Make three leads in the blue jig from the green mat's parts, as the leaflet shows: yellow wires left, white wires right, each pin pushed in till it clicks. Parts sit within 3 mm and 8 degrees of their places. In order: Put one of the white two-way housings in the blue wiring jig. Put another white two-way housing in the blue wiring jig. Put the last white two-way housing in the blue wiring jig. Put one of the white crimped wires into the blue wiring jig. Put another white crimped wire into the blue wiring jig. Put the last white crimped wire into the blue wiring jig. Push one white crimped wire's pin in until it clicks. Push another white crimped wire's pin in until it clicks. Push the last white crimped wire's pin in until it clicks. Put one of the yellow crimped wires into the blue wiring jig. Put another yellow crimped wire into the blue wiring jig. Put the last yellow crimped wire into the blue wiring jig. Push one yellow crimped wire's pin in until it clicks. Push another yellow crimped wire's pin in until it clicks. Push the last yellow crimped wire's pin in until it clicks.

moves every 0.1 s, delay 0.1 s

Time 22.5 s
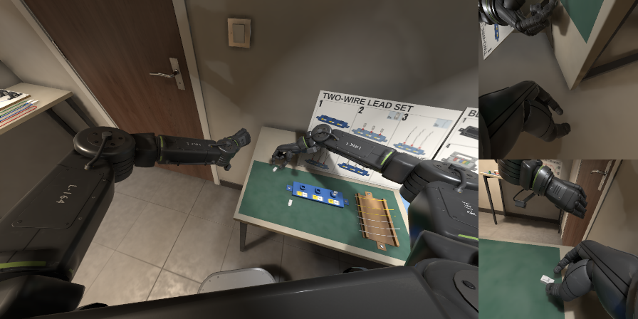C550 R541632352468587463421497561010t512524605i513555605m505537562r492534556l482533550e606574292 L502620381476547585404504471008t513476604i513447605m505463562r492466555l482467550e433562305

hold
R497503497
R498501498500499500500
hold
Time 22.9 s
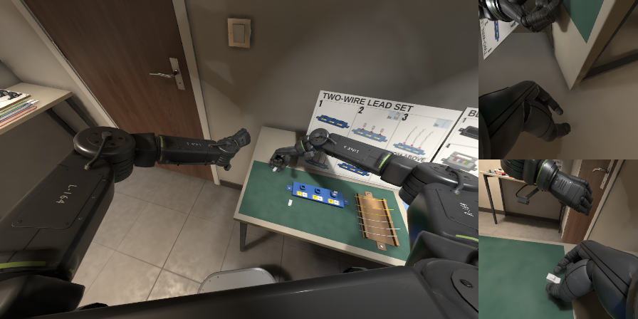C550 R540635350468587463421497561010t512524605i513555605m505537562r492534556l482533550e606575291 L502620381476547585404504471008t513476604i513447605m505463562r492466555l482467550e433562305

hold
hold
R499499499t500503500i500497500
Rt500505500i500495500
Rt500505500i500495500
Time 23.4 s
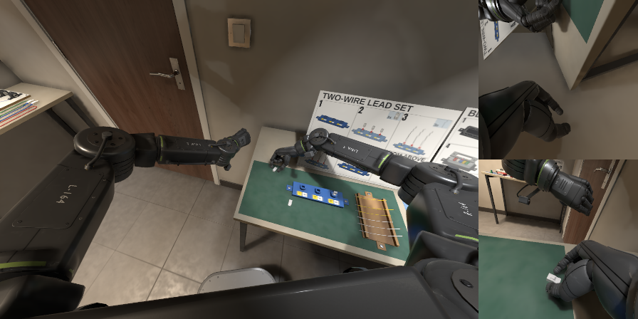C550 R540635350469587463420497560008t513525605i513554605m505537562r492534556l482533550e606575292 L502620381476547585404504471008t513476604i513447605m505463562r492466555l482467550e433562305

Rt500505500i500495500
Rt500505500i501495500
Rt500501500i500498500
Rt500501499i500498499r500500499l500500499
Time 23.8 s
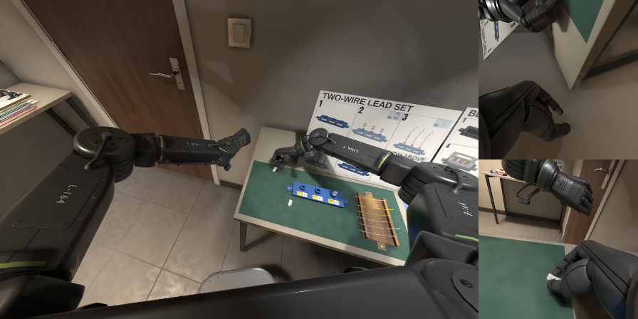C550 R540635350469587463420497560001t513529605i513550606m505537562r492534556l482533550e606575291 L502620381476547585404504471008t513476604i513447605m505463562r492466555l482467550e433562305

Rm500500499
R500498499
R501493501r500500499
R502487503
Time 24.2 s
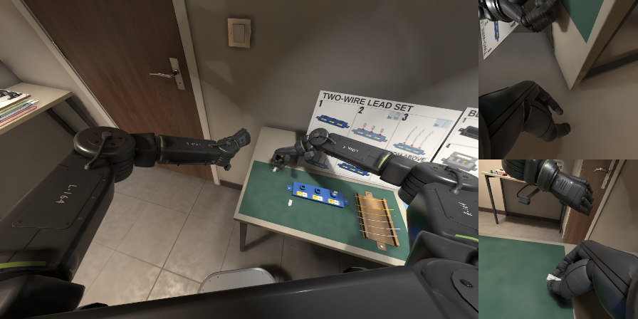C550 R540634350469587463420497560002t513528604i513549605m505537561r492534555l482533550e606575291 L502620381476547585404504471008t513476604i513447605m505463562r492466555l482467550e433562305

R505482506
R507480509
R508482509500501499500
R507486508
